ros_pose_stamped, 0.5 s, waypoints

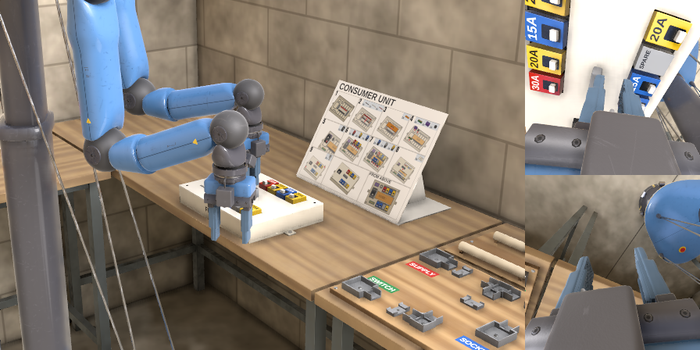R 336 -394 142, 0 0 -100, -94 35 0, 54. L 411 13 100, 0 0 -100, -82 -57 0, 21. Base. Camera 233 -1941 850, 10 93 -35, 99 -11 0
right_pose: {position: {x: 0.3363, y: -0.3943, z: 0.1415}, orientation: {x: -0.572, y: 0.820, z: 0.000, w: 0.002}}
right_gripper: {position: 0.0539}
left_pose: {position: {x: 0.4113, y: 0.0133, z: 0.1000}, orientation: {x: 0.887, y: -0.462, z: 0.001, w: 0.001}}
left_gripper: {position: 0.0214}
base: {forward: 0.0000, left: 0.0000, turn_left: 0.000}

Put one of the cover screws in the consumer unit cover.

right_pose: {position: {x: 0.3361, y: -0.3935, z: 0.1421}, orientation: {x: -0.572, y: 0.820, z: -0.001, w: 0.001}}
left_pose: {position: {x: 0.3850, y: 0.1937, z: 0.0991}, orientation: {x: 0.982, y: -0.188, z: -0.003, w: -0.003}}
base: {forward: -0.0001, left: 0.0000, turn_left: 0.000}
